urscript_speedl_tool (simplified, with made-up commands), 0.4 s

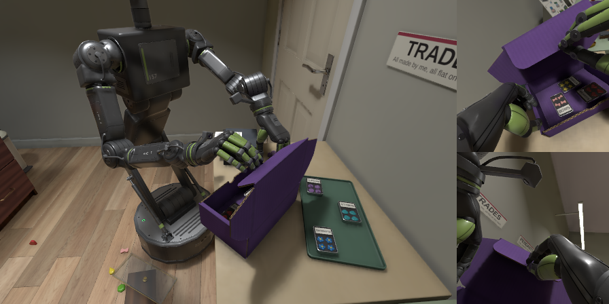R 61 301 403, 86 28 -43, 22 -96 -20, 0, tips 14 44 124, 21 53 126, 4 51 125, -12 51 122, -28 49 109. L 114 388 519, -14 98 -16, -74 0 67, 26, tips 15 -26 125, 21 -67 125, 4 -68 125, -12 -68 122, -28 -70 110. Base. Camera 481, 0 56 83, 100 0 0

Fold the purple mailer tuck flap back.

right: speedl(in_tool([0.000, -0.003, 0.001, -0.01, 0.01, 0.00]), a=5)
right: rq_move(255)
right: set_thumb([-0.001, -0.008, 0.002])
right: set_index([0.000, 0.003, 0.002])
right: set_middle([-0.001, 0.004, 0.001])
right: set_ring([0.000, 0.000, 0.000])
right: set_little([0.000, 0.009, 0.000])
left: speedl(in_tool([0.000, 0.000, 0.000, 0.00, 0.00, 0.00]), a=5)
left: rq_move(181)
left: set_thumb([0.000, 0.000, 0.000])
left: set_index([0.000, 0.000, 0.000])
left: set_middle([0.000, 0.000, 0.000])
left: set_ring([0.000, 0.000, 0.000])
left: set_little([0.000, 0.000, 0.000])
set_base([0.000, 0.000, 0.000])
